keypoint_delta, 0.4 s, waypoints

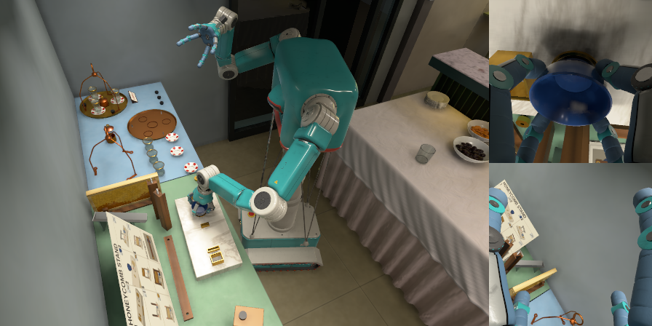R -150 523 1078, -47 16 -87, -87 7 49, 126, tips 0 -73 123, 72 0 123, 0 72 123, -72 0 123. L -140 1089 801, -22 98 5, 89 22 -40, 61, tips 0 37 123, 37 0 123, 0 -37 123, -37 0 123. Base. Camera 1160, 3 71 70, 100 -4 0

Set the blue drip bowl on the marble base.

R500501500 L500506501494498501506502495t500499499i498500499m500501499r502500499
